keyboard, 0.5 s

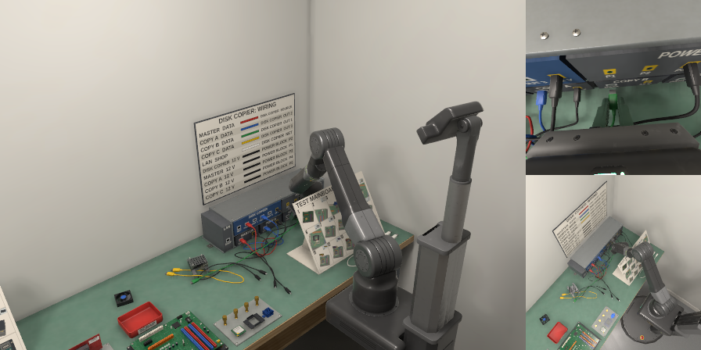R 99 1142 1860, -34 85 41, 76 -1 65, 15. Base. Camera 1189, -2 44 90, 100 4 0

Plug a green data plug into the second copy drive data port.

> a1 f7 w1 x15
